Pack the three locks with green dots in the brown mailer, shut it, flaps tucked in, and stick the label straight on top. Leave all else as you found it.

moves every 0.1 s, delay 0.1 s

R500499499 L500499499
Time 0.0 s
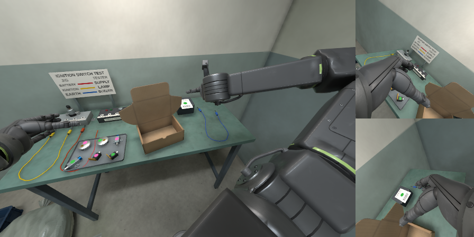C539 R520560370444547568583529549081t513490603i518589604m503590605r489590602l476588586e592516304 L423550311542536583590487459081t513510603i518411604m503411605r489410602l476412586e378543209

R500497499 L500498499
R500493499e500494501 L500493499e500494500
R500486498e500487501 L500486498e500487500
R501479498e500479501 L500478498e500479500
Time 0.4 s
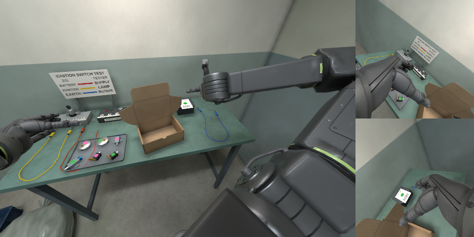C539 R520559370444547568583529549081t513490603i518589604m503590605r489590602l476588586e592516304 L423550311542536583590487459081t513510603i518411604m503411605r489410602l476412586e379542209

R501473498e500474500 L501473498e500474500
R501467499e500471498 L501467499e500471501
R500468499e499472499 L500469499e500472501
R500471499e499474500 L500471499e500474500
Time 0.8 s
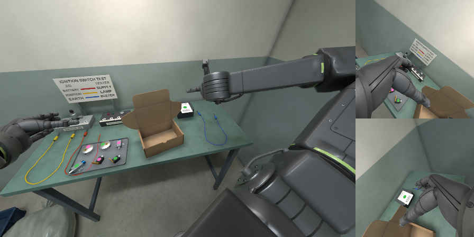C539 R520558370444547568582529549081t513490603i518589604m503590605r489590602l476588586e592516303 L423549311542536583590487459081t513510603i518411604m503411605r489410602l476412586e379542209

R500474499e499475501 L500474499e500475500
R500474499e500475501 L500474499e500475500
R500475499e500475501 L500475498e500475500
R501475498e500475501 L500475498e500476500
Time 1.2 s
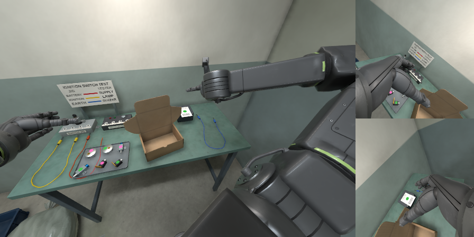C539 R520558370444547568582529549081t513490603i518589604m503590605r489590602l476588586e592516303 L423548311542536583590487459081t513510603i518411604m503411605r489410602l476412586e379542209

R501473498e500474501 L500474498e500475500
R500472498e500473501 L500473499e500473500
R500472499e499473501 L500473499e500473500
R500474499e499474501 L500474499e500474500
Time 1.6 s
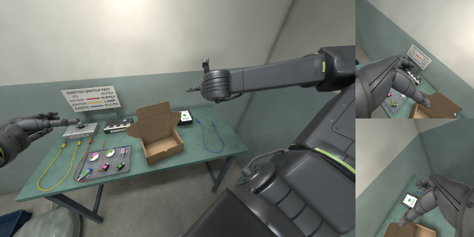C539 R520558370444547568582529549081t513490603i518589604m503590605r489590602l476588586e592516303 L423549311542536583590487459081t513510603i518411604m503411605r489410602l476412586e379542209

R500475499e499475501 L501475499e500476500
R500476498e500476501 L501476498e500477500
R501479498e500477502 L501479498e500478500
R501484498e500481504 L500484498e499482500
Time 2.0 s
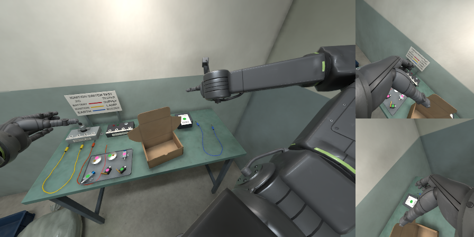C539 R520558370444547568583529549081t513490603i518589604m503590605r489590602l476588586e592516303 L423549311542536583590487459081t513510603i518411604m503411605r489410602l476412586e379542209

Re499489503
R500496499
L500499499
R500498499
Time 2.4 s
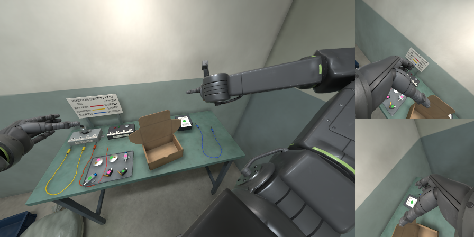C539 R520560370444547568583529549081t513490603i518589604m503590605r489590602l476588586e592516304 L423551311542536583590487459081t513510603i518411604m503411605r489410602l476412586e378543209

hold
hold
B501500496
B504501485
B508503468
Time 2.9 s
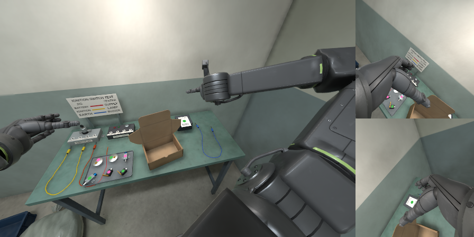C539 R520560370444547568583529549081t513490603i518589604m503590605r489590602l476588586e593516303 L423550311542536583590487459081t513510603i518411604m503411605r489410602l476412586e378543210

B513505453
B516505441
B518506433
B518506430
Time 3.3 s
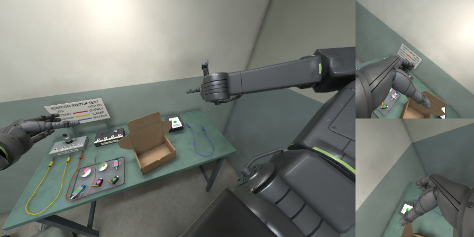C539 R520560370444547568583529549081t513490603i518589604m503590605r489590602l476588586e594516302 L423550311542536583590487459081t513510603i518411604m503411605r489410602l476412586e377543213

B518506432
B516505438
B514504449
B510503463
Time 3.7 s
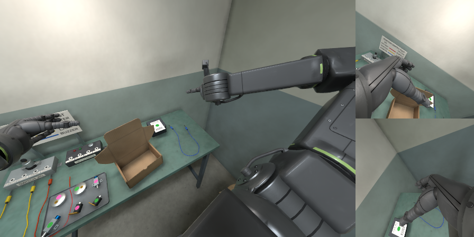C539 R520560370444547568582529549081t513490603i518589604m503590605r489590602l476588586e593516302 L423550311542536583590487459081t513510603i518411604m503411605r489410602l476412586e378543211

B505502480
hold
hold
hold
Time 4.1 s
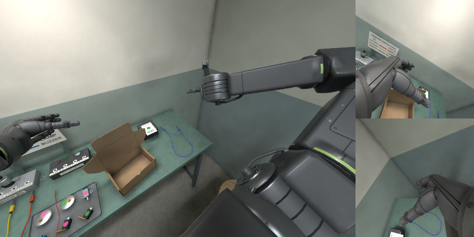C539 R520560370444547568582529549081t513490603i518589604m503590605r489590602l476588586e593516303 L424550311542536583590487459081t513510603i518411604m503411605r489410602l476412586e379543208

hold
hold
hold
Li499500500m500506500r500501500
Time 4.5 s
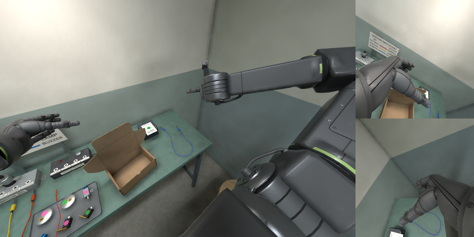C539 R520560370444547568583529549081t513490603i518589604m503590605r489590602l476588586e592516304 L423550311542536583590487459081t513510603i518411604m503411605r489410602l476412586e378543209

Li498500500m500528495r500517501l501507503
Li496500500m501546477r501544490l503531505
Li496500500m502542464r502552464l506551488
Lm501522468r502535457l505544464
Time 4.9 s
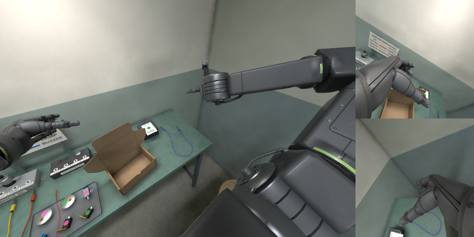C539 R520560370444547568582529549081t513490603i518589604m503590605r489590602l476588586e592516304 L423550311542536583590487459067t513510603i515411604m504450591r490444598l478434591e378543209

Lm500507484l504521461
Lm500502494l500502478
Lm500501495l500499493
Lr500499496l500500498
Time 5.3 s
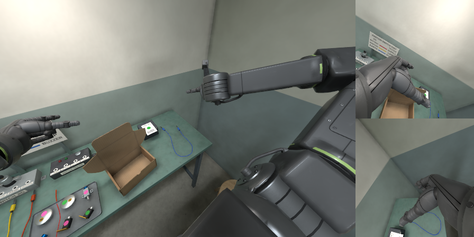C539 R520560370444547568583529549081t513490603i518589604m503590605r489590602l476588586e592516303 L423550311542536583590487459060t513511603i513412604m505464566r492467559l482467552e379543209

L503501499500501497500
L510507500498503490500l500500499
L520515502496506478500
L532522503494509464500
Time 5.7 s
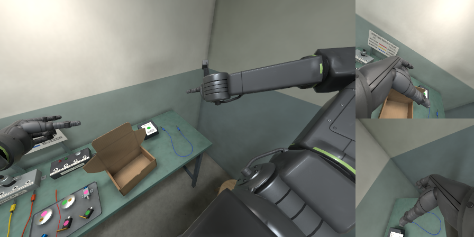C539 R520560370444547568583529549081t513490603i518589604m503590605r489590602l476588586e592516304 L425552312547534582588481458060t513511603i513412604m505464563r492466556l482467550e378544210

L542524502491511449500
L550522500488512434500
L553514498484511420500
L549503497480508407500
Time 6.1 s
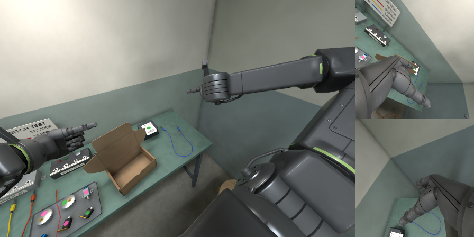C539 R520560370444547568583529549081t513490603i518589604m503590605r489590602l476588586e592516303 L441559312569504572552428454060t513511603i513412604m505464563r492466556l482467550e378556213

L536490498475505395500
L513482503471502385500
L485481510468499378500
L453493516466496373500
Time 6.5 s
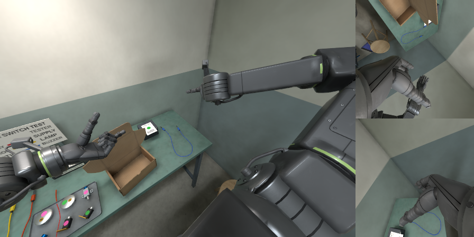C539 R520560370444547568582529549081t513490603i518589604m503590605r489590602l476588586e592516303 L451554313539449577439423480060t513511603i513412604m505464563r492466556l482467550e381576214

L426515520467492370500e528570482
L407548518469486369500
L399582508472480372500
L404614493475473378500e540556467
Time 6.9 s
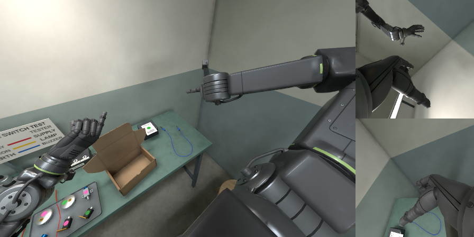C539 R520560370444547568582529549081t513490603i518589604m503590605r489590602l476588586e592516303 L423562321465489593420555477060t513511603i513412604m505464563r492466556l482467550e392599206

L419636475477467388500e541547465
L440645459479461399500e540539466
L463641446480458411500e540533470
L483627439481458424500e537526474
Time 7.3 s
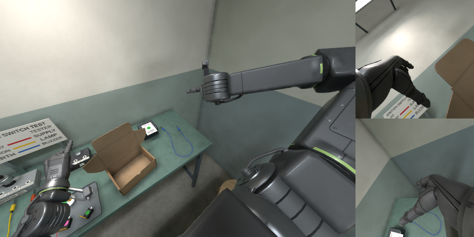C539 R520560370444547568582529549081t513490603i518589604m503590605r489590602l476588586e592516304 L396611312472565571542575448060t513511603i513412604m505464563r492466556l482467550e405614194

L499607439482462438500e533520478
L507583446484468453500e526514483
L510557458487476467500
L508533473491485481500
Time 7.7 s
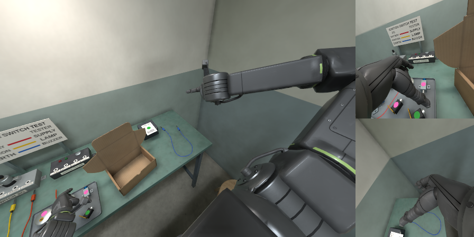C539 R520560370444547568582529549081t513490603i518589604m503590605r489590602l476588586e592516304 L396647292503587549595513471060t513511603i513412604m505464563r492466556l482467550e415619187

L505515487495493491500
hold
hold
hold
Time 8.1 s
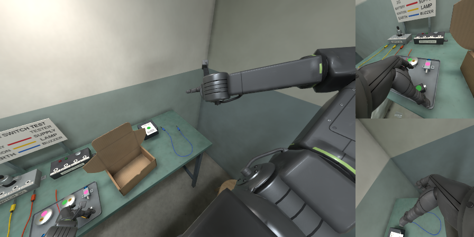C539 R520560370444547568583529549081t513490603i518589604m503590605r489590602l476588586e592516304 L398653287509589545598500479060t513511603i513412604m505464563r492466556l482467550e417620186

hold
hold
L500499498
hold
L500499498
L500499498
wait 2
Lt500499500i500501500
Lt500494501i500507501
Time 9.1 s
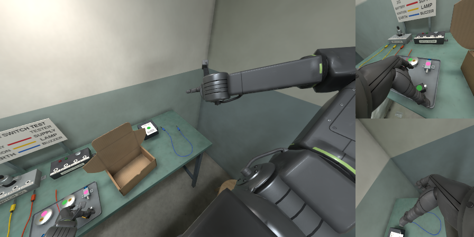C539 R520560370444547568583529549081t513490603i518589604m503590605r489590602l476588586e592516304 L398653286509589544598500479060t513511603i513413604m505464563r492466556l482467550e417620186

Lt500488501i500511501
Lt500485501i500509500
Lt500487500
Lt500488500i500507499
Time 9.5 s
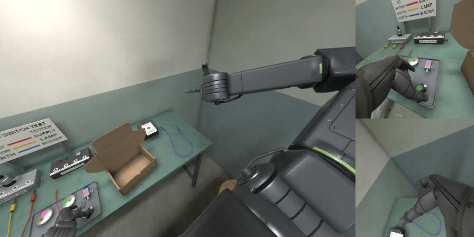C539 R520560370444547568583529549081t513490603i518589604m503590605r489590602l476588586e592516304 L398653286509589544598500479039t513497605i513426606m505464563r492466556l482467550e417620186

Lt500489500i500509499
Lt500495500i500510500
Lt500498500i500505500
Lt500498500i500503500
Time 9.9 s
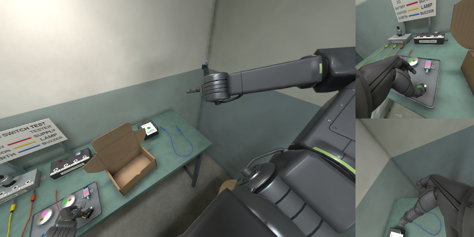C539 R520560370444547568583529549081t513490603i518589604m503590605r489590602l476588586e592516304 L398653286509589544598500479024t513486605i513436605m505464563r492466556l482467550e417620186

L501500499t500493499i500508499m500499499r500500499
L500508499t499500500i500501500m500499500r500501500
L500517499t500501500r500501500
L500524499t500502500r500500501
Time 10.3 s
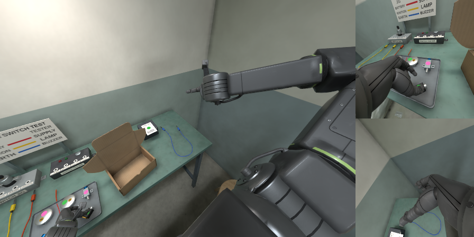C539 R520560370444547568583529549081t513490603i518589604m503590605r489590602l476588586e592516304 L398656286509589544598500479020t512484604i513439605m505463562r492467556l482467550e417621186

L500525499t500499500i499502500r500499500
L500521499t500495500i499505500
L500517499i500505500
L500511498t500495500i500506500
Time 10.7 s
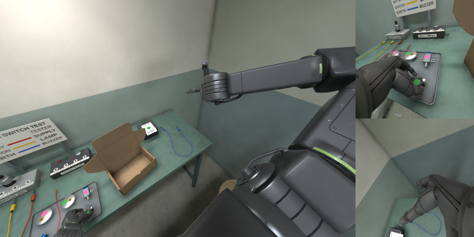C539 R520560370444547568583529549081t513490603i518589604m503590605r489590602l476588586e592516304 L398663287509589544598500479016t513481604i513442606m505463563r492466556l482467550e420622186

Lt500496500i500506500
Lt500496500i500506500
L500500499t500496500i501506500
Lt500494499i501507498m500500499
Lt501487496i502514495m500500497r500500497l500500498
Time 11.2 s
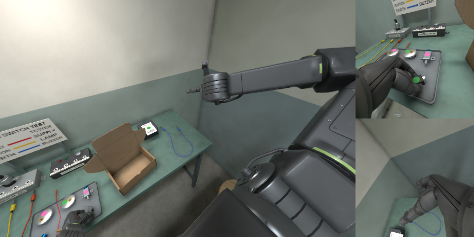C539 R520560370444547568583529549081t513490603i518589604m503590605r489590602l476588586e592516304 L398665286509589544598500479010t513478605i513447606m505463562r492466556l482467550e420622186

Lt502479492i504520491l501500498
Lm500500497l501500498
Lt502478493i502521492m500500497r500500498l501500498
Lt504480493i497521491r500500498
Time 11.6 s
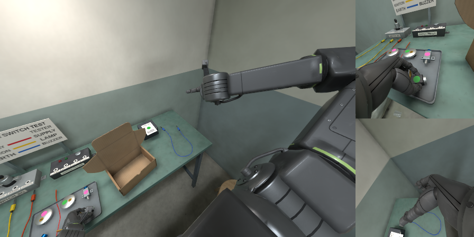C539 R520560370444547568583529549081t513490603i518589604m503590605r489590602l476588586e592516304 L398665286509589544598500479007t510475604i521449606m505463558r492466552l483467547e420622186

L500494499t507480494m500500497r500500498l500500498
L500488499
L502474503500503500500t509480493i498522490m500500498r500500498l500500498e488494502
L505462508499506499500m500500498r500500498e482492507
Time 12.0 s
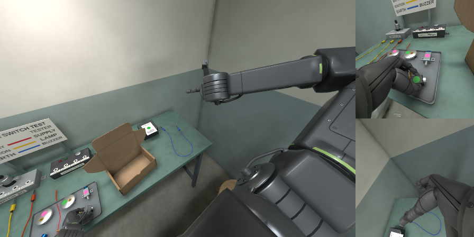C539 R520560370444547568583529549081t513490603i518589604m503590605r489590602l476588586e592516304 L398661287510589544598500478008t511476604i517448606m505463555r492466550l482467545e419622186

L511454518498510499500e480492517
L518453527498513499500i502520491m500500498r500499498l500499499e483494528
L524457535498514499500
L527463540499512499500
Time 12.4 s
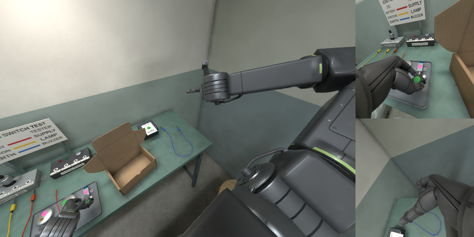C539 R520560370444547568583529549081t513490603i518589604m503590605r489590602l476588586e592516304 L403646295516590540594499466009t517477605i515448605m505463553r492465548l482466544e413619194

L530470543500510499500
L532475544500508499500t500478492m500499500r499499499l500499499e502499551
L534480546500507498500e489486552
L535484547501507498500e481476553
